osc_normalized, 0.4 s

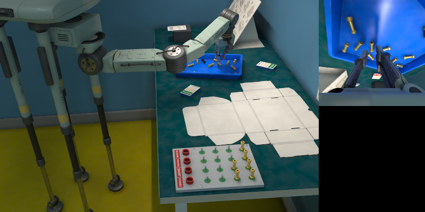R 669 477 62, -21 27 -94, -78 -63 0, 22. Base. Camera 1121 -1182 839, -38 76 -53, 91 41 -7

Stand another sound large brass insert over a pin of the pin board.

[0.003, -0.001, -0.164, 0.000, 0.001, -0.014, 0.63, 0.000, 0.000, 0.000]
